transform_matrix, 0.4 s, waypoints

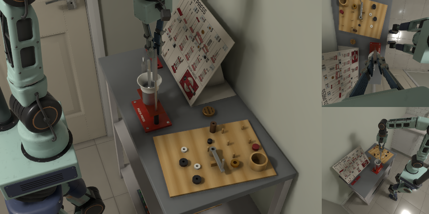R 404 93 338, 0 0 -100, -94 -34 0, 14. Base. Camera 82 -848 1089, 24 66 -71, 94 -35 -1
matrix: 0.340 -0.940 -0.001 0.404 -0.940 -0.340 -0.004 0.093 0.004 0.002 -1.000 0.338; gripper: 0.014
base: 0.000 0.000 0.000

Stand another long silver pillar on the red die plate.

matrix: 0.342 -0.940 -0.003 0.404 -0.940 -0.342 -0.004 0.093 0.003 0.004 -1.000 0.328; gripper: 0.007
